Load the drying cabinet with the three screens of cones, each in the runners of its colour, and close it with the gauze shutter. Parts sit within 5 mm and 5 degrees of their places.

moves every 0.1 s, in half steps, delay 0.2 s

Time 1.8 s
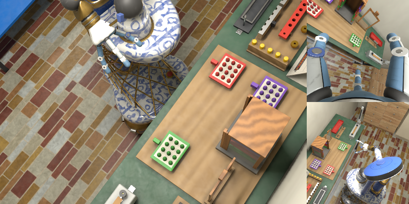C568 R446780398555562444445478420142t500418647i571541647m429541647e429733513

hold
B499498502
B496492505
B493484511
B490477516
B487470521
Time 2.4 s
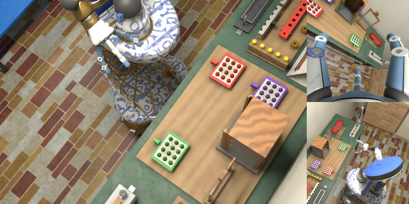C568 R445780398556562445445477419142t500418647i571541647m429541647e427733513

B484465524
B483461527
B482459528
B482459528
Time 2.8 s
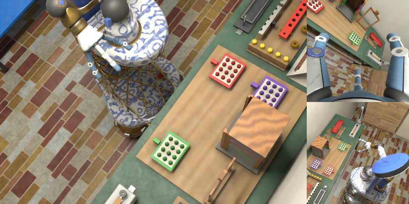C568 R436780394559562449451478416142t500418647i571541647m429541647e413733508

B483461527
B484463526
B486467523
B488473519
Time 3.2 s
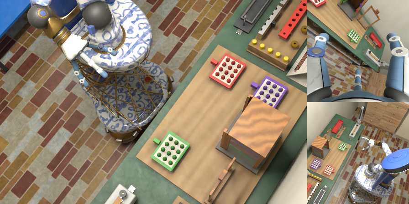C568 R426780388564562454458478412142t500418647i571541647m429541647e393733500

B491480514
B494488508
hold
hold
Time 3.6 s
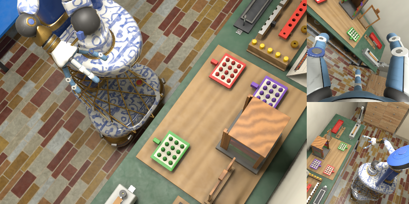C568 R419780384566562457463478410142t500418647i571541647m429541647e379733493

hold
E509494
E529482
E548469
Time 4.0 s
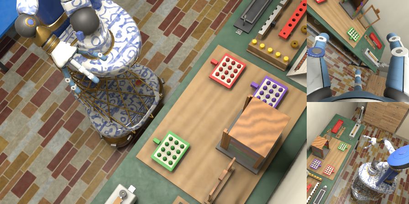C568 R419780384566562457463478410142t500418647i571541647m429541647e378733493

E552467
E537476
hold
hold
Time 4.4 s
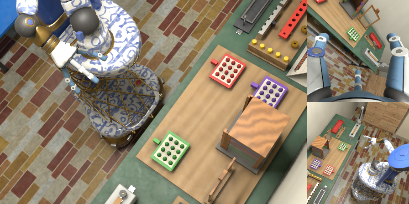C568 R419780384566562457463478410142t500418647i571541647m429541647e378733493

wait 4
Rt500500499i499499499m501499499
Rt500509502i489494503m511494503
Rt500525507i483490505m517490505
Rt500525507i483490505m517490505
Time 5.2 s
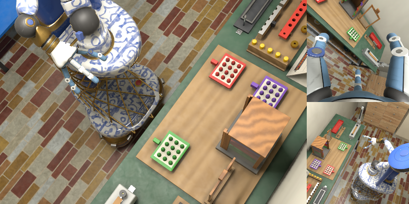C568 R419780384566562457463478410142t500418646i570540647m430540647e378733493

Rt500525504i483490503m517490503
Rt500515502i483490502m517490502
Rt500511500i483490501m517490501
Rt500508499i483490499m517490499
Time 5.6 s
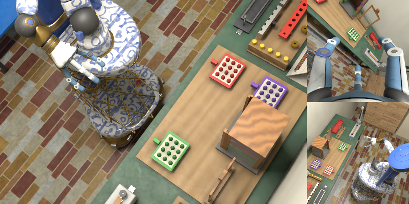C568 R419780384566562457463478410102t500444653i553530652m447530652e378733493

Rt500507498i483490498m517490498
Rt500508497i483490497m517490497
Rt500510497i484491496m516491496
Rt500510496i487493496m513493496
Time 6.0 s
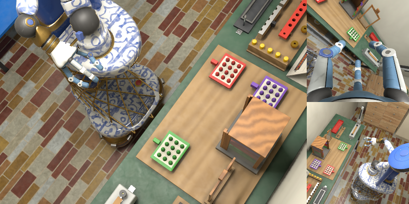C568 R419780384566562457463478410062t500457653i532519652m468519652e378733493

Rt500509496
R496498496500502500500
R486492483500506503500e496496490
R477486461501512507500e496490479
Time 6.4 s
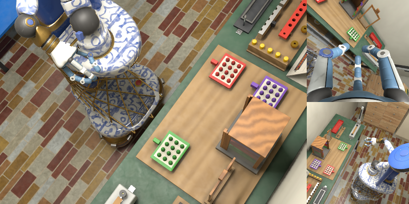C568 R419780384566562457463478410028t500470648i516509647m484509647e378733493

R481490444500516514500e511480465
R502508438498514521500e537472460
R526532440496510525500e558466451
R538556438498506527500e571464439
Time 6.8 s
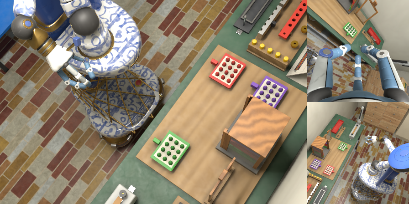C568 R416778377559565453457476413026t500472647i515509647m485509647e378731488

R539576433499504525500e573466420
R541600432503502524500e568470403
R539620436508502523500e559478387
R534638443509502519500e545490373
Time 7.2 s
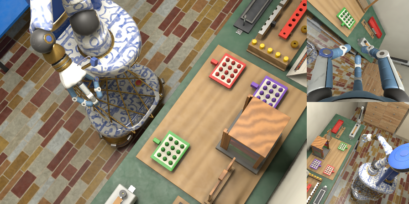C568 R422790363544575450459467415026t500472647i515509647m485509647e392723474

R533650456512500513500
R532654473515500508500e503514360
R534650490514502500500e481526362
R538634503513504493500e453538371
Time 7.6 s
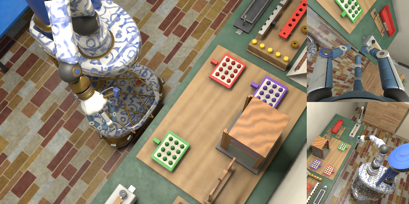C568 R430818351533583456463468413026t500472647i515509647m485509647e402721447

R543614511513504488500e433548382
R548588516512506483500
R549560517511508479500
R548530513508510476500
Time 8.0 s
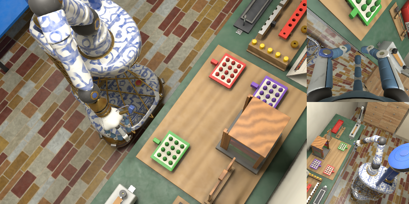C568 R438847351535587464460479411026t500472647i515509647m485509647e394728419

R541506506504512475500e391570454
R534488498501514477500e392570469
R524474494499514479500e404566483
R517470492498512480500e420558493
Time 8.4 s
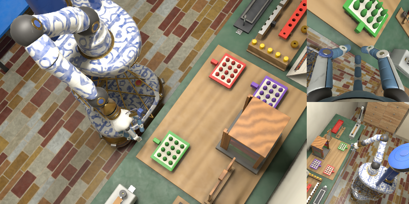C568 R448855354546582466451491413026t500472647i515509647m485509647e375741405

R510468490498508483500e435550498
R505472490499506487500e450538503
R502482493499506493500
R502492496499504496500
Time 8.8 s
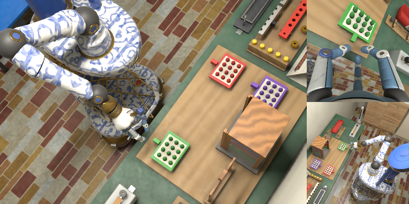C568 R452849352553575461443498418026t500472647i515509647m485509647e359753403

R501496499
hold
hold
hold
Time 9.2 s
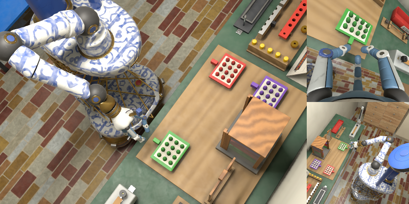C568 R453846351555573460440500420026t500472647i515509647m485509647e355756403

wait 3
R513518499
R526538495
R536552491
R538554491500498500500e508580444
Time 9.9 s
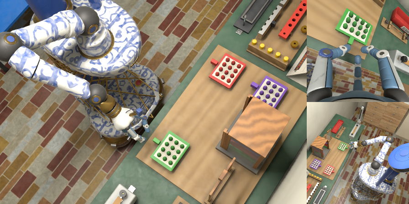C568 R455849351555573460441500420026t500472647i515509647m485509647e354762399

R533544491e509566456
R522530491e509542472
R510514496e506518486
Re502506496
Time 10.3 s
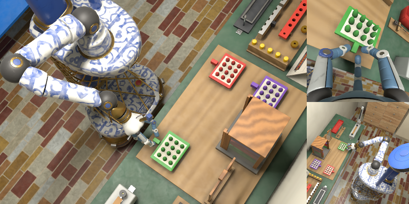C568 R461858349555573460441500419026t500472647i515509647m485509647e356773390

hold
hold
hold
hold
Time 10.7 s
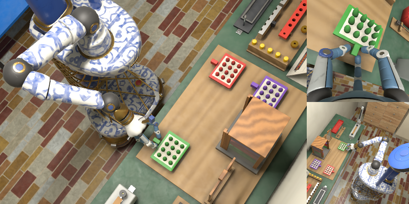C568 R462860348555573460441500419026t500472647i515509647m485509647e357776389

hold
R499498499
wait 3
Rt500509503i495497500m505497500
hold
Rt500511502
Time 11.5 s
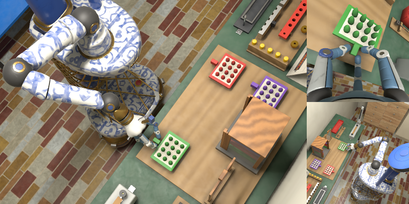C568 R462860348555573460441500419026t500472647i515509647m485509647e357775389

Rt500515497
Rt500518495i497497498m503497498
Rt500520493i496495497m504494497
Rt500522491i496491496m505490496
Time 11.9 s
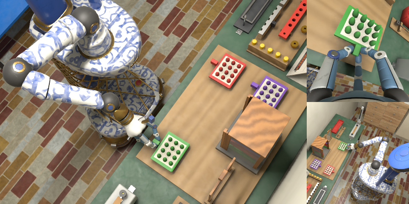C568 R462860348555573460441500419016t500481650i511509648m489509648e357775389

Rt500525487i495487494m505485494
Rt500527484i494483493m506482492
Ri493481492m508481491
hold
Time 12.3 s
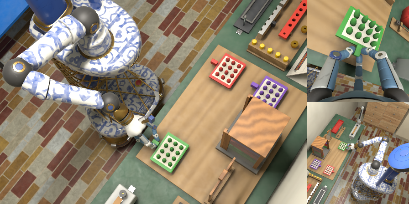C568 R462860348555573460441500419014t500485650i511511647m489511648e357775389

hold
R501478501
R506458503
R529452519499502499500
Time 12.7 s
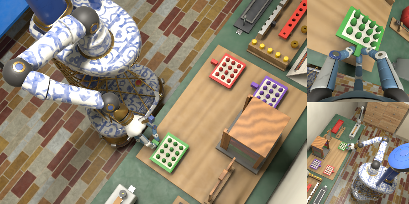C568 R462860348555573460441500419014t500484649i510510647m489510647e357775389

R555460536
R576476549e549510468
R587492555497500500500
R590500558496502498500
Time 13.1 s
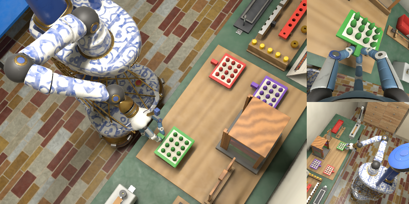C568 R472850355555573459440500420013t500484649i511510647m490510646e364769387

R590502558497502497500e585530453
R590500558497500497500e595528461
R589500557497500497500e603522470
R587500553497502497500e601518477
